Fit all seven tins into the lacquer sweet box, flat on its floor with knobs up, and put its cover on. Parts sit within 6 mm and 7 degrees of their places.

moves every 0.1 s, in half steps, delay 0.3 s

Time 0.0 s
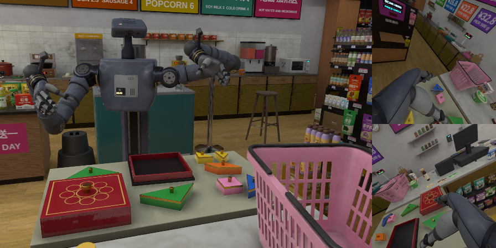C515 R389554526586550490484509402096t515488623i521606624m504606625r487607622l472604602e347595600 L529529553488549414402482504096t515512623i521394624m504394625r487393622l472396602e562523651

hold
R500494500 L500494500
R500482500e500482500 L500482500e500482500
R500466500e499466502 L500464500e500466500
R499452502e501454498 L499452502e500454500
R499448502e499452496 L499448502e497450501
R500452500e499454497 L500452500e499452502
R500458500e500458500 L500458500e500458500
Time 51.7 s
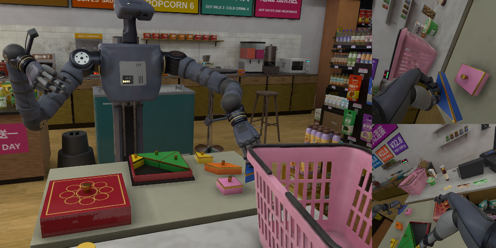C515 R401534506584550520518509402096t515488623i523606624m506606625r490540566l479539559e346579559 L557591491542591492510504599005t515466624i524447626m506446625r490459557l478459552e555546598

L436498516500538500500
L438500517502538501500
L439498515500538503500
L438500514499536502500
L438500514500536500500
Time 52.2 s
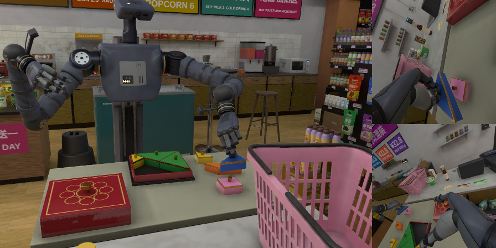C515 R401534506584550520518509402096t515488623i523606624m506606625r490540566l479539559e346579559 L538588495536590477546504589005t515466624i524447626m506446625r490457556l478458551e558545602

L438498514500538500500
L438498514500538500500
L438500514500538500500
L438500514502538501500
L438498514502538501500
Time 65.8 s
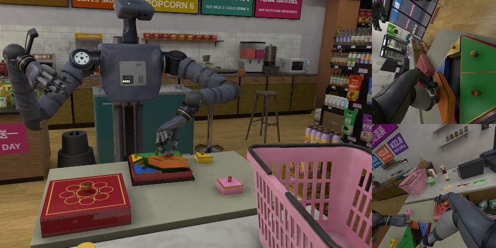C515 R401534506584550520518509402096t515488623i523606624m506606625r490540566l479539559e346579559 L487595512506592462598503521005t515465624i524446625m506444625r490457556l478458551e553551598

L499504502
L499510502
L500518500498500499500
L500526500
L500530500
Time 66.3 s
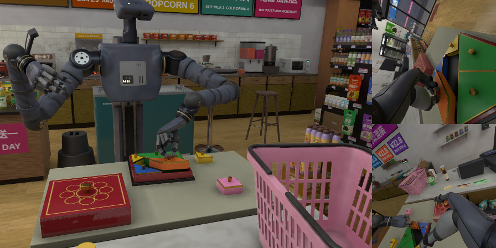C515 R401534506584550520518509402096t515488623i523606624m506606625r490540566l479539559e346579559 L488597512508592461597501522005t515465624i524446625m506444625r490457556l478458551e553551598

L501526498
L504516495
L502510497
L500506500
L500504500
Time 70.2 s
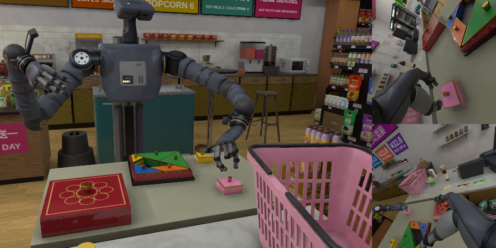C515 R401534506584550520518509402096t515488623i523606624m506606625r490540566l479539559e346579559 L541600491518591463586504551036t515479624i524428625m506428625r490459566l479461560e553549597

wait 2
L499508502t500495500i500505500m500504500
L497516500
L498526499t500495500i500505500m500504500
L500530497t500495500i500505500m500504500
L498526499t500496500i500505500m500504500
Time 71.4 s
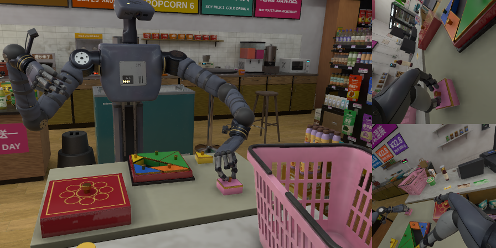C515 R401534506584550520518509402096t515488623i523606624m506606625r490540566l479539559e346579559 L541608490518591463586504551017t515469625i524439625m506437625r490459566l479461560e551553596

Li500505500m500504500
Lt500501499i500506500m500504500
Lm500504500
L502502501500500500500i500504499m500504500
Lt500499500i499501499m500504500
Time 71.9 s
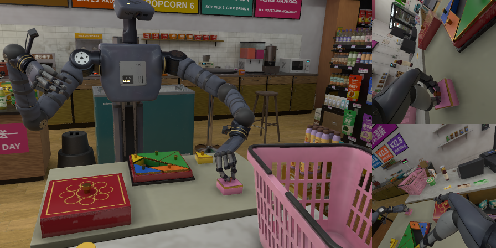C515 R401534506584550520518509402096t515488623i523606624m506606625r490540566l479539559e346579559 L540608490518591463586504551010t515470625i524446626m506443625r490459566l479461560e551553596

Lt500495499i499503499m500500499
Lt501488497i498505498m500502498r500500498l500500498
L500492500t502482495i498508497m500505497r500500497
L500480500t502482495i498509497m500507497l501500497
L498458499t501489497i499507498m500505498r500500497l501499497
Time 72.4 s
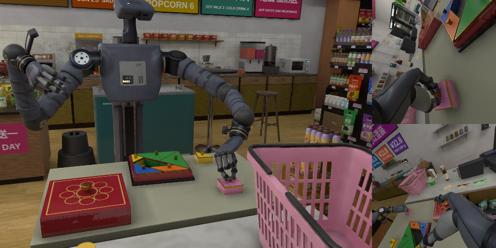C515 R401534506584550520518509402096t515488623i523606624m506606625r490540566l479539559e346579559 L541608491518591463586504551008t515470624i524448625m506446625r490459566l479461560e551553596

L495440503r500500497
L481432511498506499500t501489497i497507497m499506497r500500497l500500498e521468512
L462434518500512500500t501487496i497507497r500500497l500500498
L442448528500518500500t502485495i497508496m499507496l500500498
L426466535500524500500t502484495r500499497l500499498
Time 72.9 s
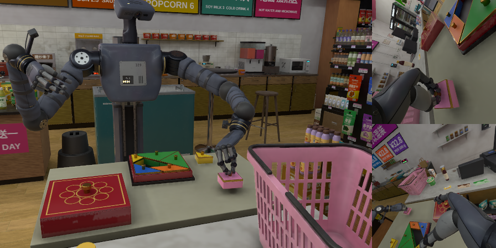C515 R401534506584550520518509402096t515488623i523606624m506606625r490540566l479539559e346579559 L539597491518591462587504550005t515468624i524449626m506446625r490459561l479460555e554548598

L414482541500528500500l500499498
L408492545500528500500
L406498548500530500500m500506497r499499498l500499499
L404500546500530503500e498504499
L404498544500530503500
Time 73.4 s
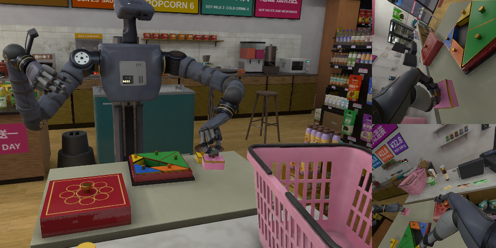C515 R401534506584550520518509402096t515488623i523606624m506606625r490540566l479539559e346579559 L519588501510591459595503530005t515468624i524449625m506447624r490459557l479459552e557547601

L405498545500530500500
L404500546500530500500
L405500545500530500500
L410500543500528500500
L414502541500526500500e482504478
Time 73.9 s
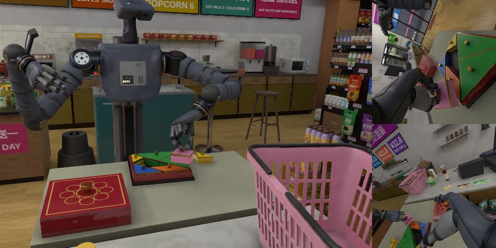C515 R401534506584550520518509402096t515488623i523606624m506606625r490540566l479539559e346579559 L495588512499591458600503505005t515468624i524449625m506447624r490458556l478459551e555549600

L420506539502524501500
L431510532502522501500
L447520524500518500500
L463524517499512502500
L483524509
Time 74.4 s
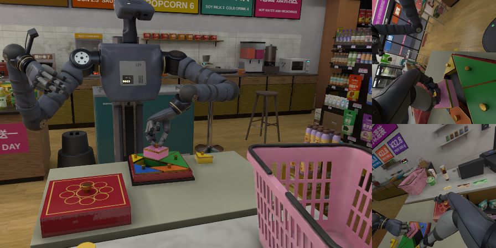C515 R401534506584550520518509402096t515488623i523606624m506606625r490540566l479539559e346578559 L470590523488591459598503479005t515468624i524449625m506447624r490458556l478459551e550551594

L495520503500502500500
hold
L500502500
hold
hold
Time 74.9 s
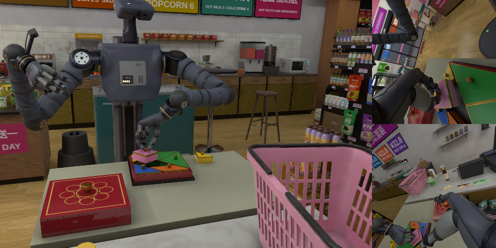C515 R401534506584550520518509402096t515488623i523606624m506606625r490540566l479539559e347578559 L465595526486590460596503474005t515468624i524449625m506447624r490458556l478459551e548554593

hold
L502500501500498500500
L500500500501498498500
L499500502502496497500
L499500502501496496500
L499502502501494496500
L500502500501494496500
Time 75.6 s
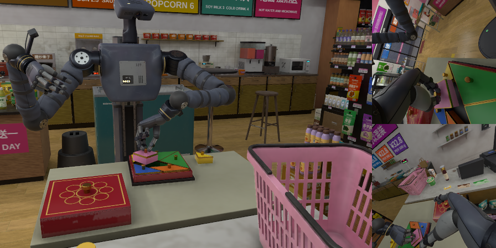C515 R401534506584550520518509402096t515488623i523606624m506606625r490540566l479539559e347578559 L465596526488591460597503475005t515468624i524449625m506447624r490458556l478459551e548554593

L500502500501496496500
L502500501502496497500
L500500503501496498500
L500500500
L500500500501498498500t502483494i498507497r500499500
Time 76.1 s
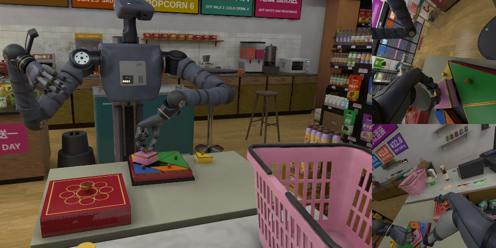C515 R401534506584550520518509402096t515488623i523606624m506606625r490540566l479539559e347579559 L465596526492592461598499479005t515468624i524449625m506447624r490458556l478459551e547553592

hold
hold
hold
hold
hold
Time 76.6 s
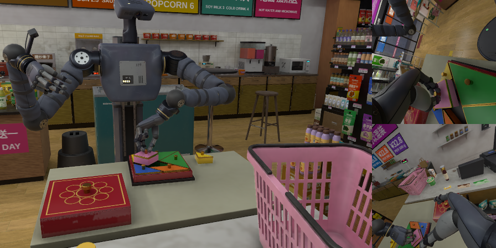C515 R401534506584550520518509402096t515488623i523606624m506606625r490540566l479539559e347579559 L465597526494592462598498481004t515467624i524449625m506446624r490457556l478459551e547553592

L500500500499502502500
hold
L502500501500502503500
L502500501
L502502501
L500510500
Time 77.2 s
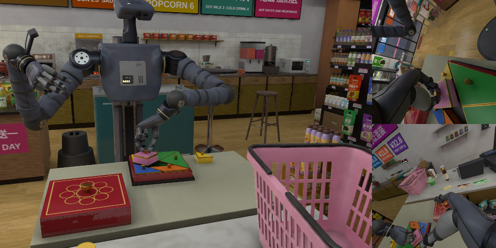C515 R401534506584550520518509402096t515488623i523606624m506606625r490540566l479539559e347578559 L465597526492592462598500480004t515467624i524449625m506446624r490457556l478459551e547553592

L500520500
L499530502
L499532502
L497526500
L497518500
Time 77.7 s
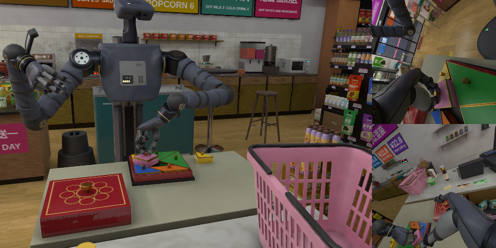C515 R401534506584550520518509402096t515488623i523606624m506606625r490540566l479539559e347578559 L465601526492592462598500480004t515467624i524449625m506446624r490457556l478459551e547555593

hold
L499500502
hold
hold
hold
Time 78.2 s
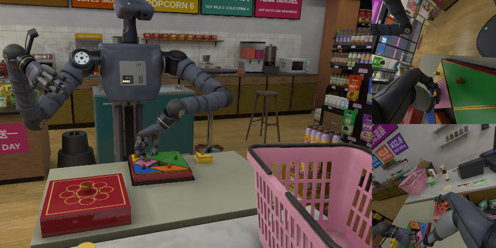C515 R401534506584550520518509402096t515488623i523606624m506606625r490540566l479539559e347578559 L465605526492592462598500480004t515467624i524449625m506446625r490457556l478459551e546558593

Lt501492498i499504499m500504499
L500496500t500501500i500501500m500501500
Lt500502500i500499500m500499500
L502494501t500502500i500497500m500497500
L500490503t500503499i500495500m500496499e506490499
L500488503t500507500i500488500m500490500r500501502l500501502e507488498
L500492503t500511500i500480500m500485500r500501504l500501504
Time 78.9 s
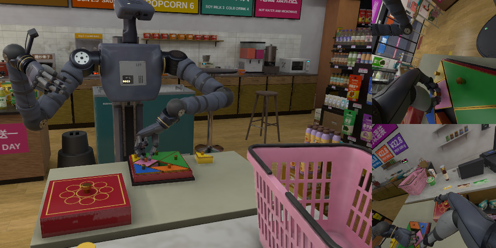C515 R401534506584550520518509402096t515488623i523606624m506606625r490540566l479539559e347579559 L465605526492592462598500480009t515469624i525447626m506444625r490457556l478459551e546557593

Lt500507501i499485500r500501503l500501503
Lr500501506l501501505
hold
Lr500501505l501501504
L500490500r500500502
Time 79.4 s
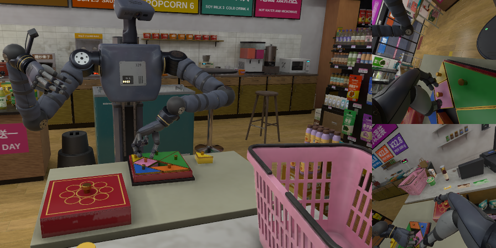C515 R401534506584550520518509402096t515488623i523606624m506606625r490540566l479539559e346579559 L465603527492592462598500480036t515479624i524428626m506428625r490459561l478460555e547556593

L502480501r500500502
L509468505499490502500r500500501
L518466509502480501500
L527472514502472501500
L533480516500466500500
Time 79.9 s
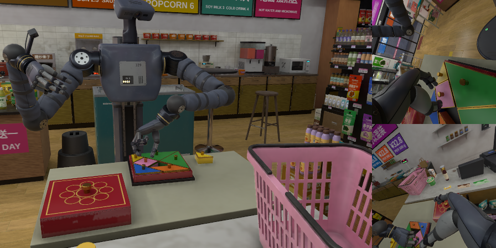C515 R401534505584550520518509402096t515488623i523606624m506606625r490540566l479539559e346579559 L466599527493592461598500482037t515479625i524427626m506428625r490460566l479461559e548554593

L535488517500462500500
L535494517500462500500
L535498520502462501500
L533500519502460501500
L535500517500460500500
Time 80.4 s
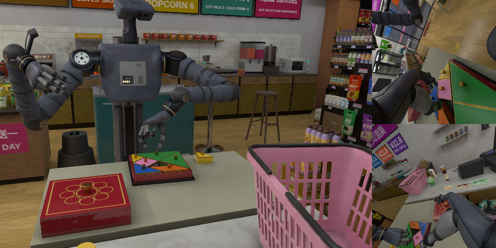C515 R401534506584550520518509402096t515488623i523606624m506606625r490540566l479539559e346579559 L473594530503592461599501510037t515479625i524427626m506428625r490460566l479461559e556551602

L535502517500462500500
L536500516499462502500
L535500517500462500500
L535500517502462501500
L536500516502462501500
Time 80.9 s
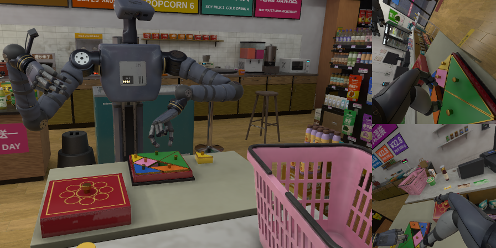C515 R401534506584550520518509402096t515488623i523606624m506606625r490540566l479539559e346579559 L484594536517592465588502548037t515479625i524427626m506428625r490460566l479461559e560553612

L536502516500460500500
L535500517500460500500
L535500517500462500500
L536500516500462500500
L536500516500462500500
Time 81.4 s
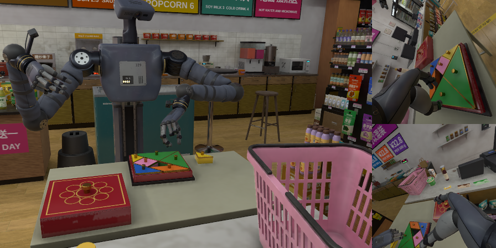C515 R401534506584550520518509402096t515488623i523606624m506606625r490540566l479539559e346579559 L493594540526593473568502573037t515479625i524427626m506428625r490460566l479461559e562556619

L535500517500462500500
L536500516500462500500e501502508
L536500516500462500500e501500506
L536500516500462500500
L536500516500462500500
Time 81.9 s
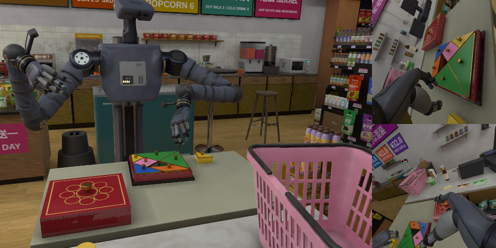C515 R401534506584550520518509402096t515488623i523606624m506606625r490540566l479539559e346579559 L504594545534593485535503594037t515479625i524427626m506428625r490460566l479461559e562557622

L538502517500462500500
L536504516500462500500
L534506515500462500500
L533512513501466498500
L528518512501472498500
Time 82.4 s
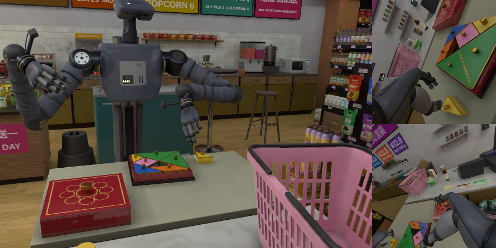C515 R401534506584550520518509402096t515488623i523606624m506606625r490540566l479539559e347579559 L513595550536593496504503600037t515479625i524427626m506428625r490460566l479461559e562559624

L521522509500478500500
L512522504498486499500
L504520501
L502512501
hold
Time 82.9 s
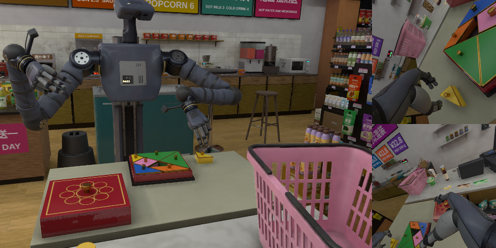C515 R401534506584550520518509402096t515488623i523606624m506606625r490540566l479539559e347579559 L521599553536593505476504597037t515479625i524427626m506428625r490460566l479461559e560562625

hold
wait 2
L498508499t500494500i500506500m500504501
L498516499
L497524500t500494500i500506500m500505500
L497528500t500495500i500506500m500506500
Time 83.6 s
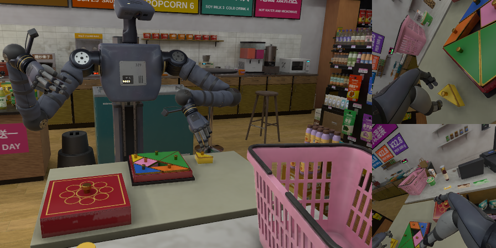C515 R401534506584550520518509402096t515488623i523606624m506606625r490540566l479539559e347579559 L521601553537593505476504597036t515479625i524428626m506428625r490460566l479461559e560563626

L500526500t500495500i500506500m500506500
L500518500t500495500i500506500m500505500
L500508500t500495500i500506500m500506500
Lt500495500i500506500m500506500e504494495
Lt500499500i500507500m500506500
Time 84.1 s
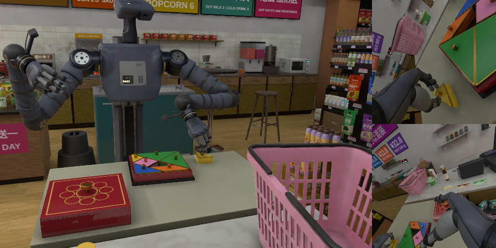C515 R401534506584550520518509402096t515488623i523606624m506606625r490540566l479539559e347579559 L521608553537593505476504597016t515469625i524439626m506437626r490460566l479461559e559565627

Li500507499m500506499
L500502500502500501500t500494499i500503499m500502499
Lt501486496i499503498m500503498r500500498l500500498
Lt502479493i498505498m500505497r500500497
Lt502480493i498507497m500508496r500500497l501500497
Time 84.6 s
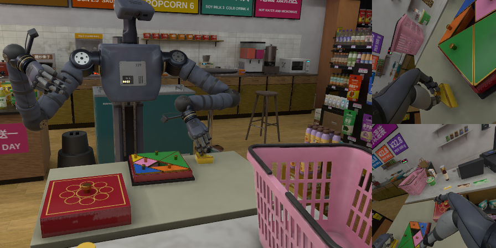C515 R401534506584550520518509402096t515488623i523606624m506606625r490540566l479539559e346579559 L520608553537593505476504597008t515469625i524446626m506444626r490460566l479461559e560564626

Li498509496m499510495r500500497
Lm499510495r500500497l501499497
L500498500i498508497r500500497
L500490500t501487496i499505498m500507497r500500497l500500498
L500478500r500499497l500500498
